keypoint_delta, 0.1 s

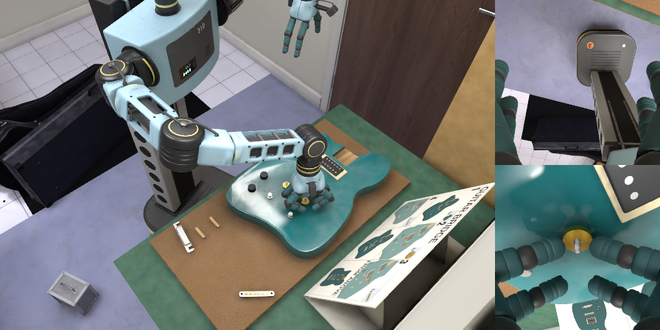R 137 949 573, 4 97 -25, 99 0 16, 16, tips 19 -16 109, 19 16 109, -19 16 109, -19 -16 109. L 140 716 1005, 0 100 0, -53 0 -85, 112, tips 19 66 131, 19 -66 131, -19 -66 131, -19 66 131. Base. Camera 1016, -2 80 61, 100 3 0

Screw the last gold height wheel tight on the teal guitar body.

R500500500504501501495501499t500502500i500497500m500498500r500502500 L500500500 B500500500
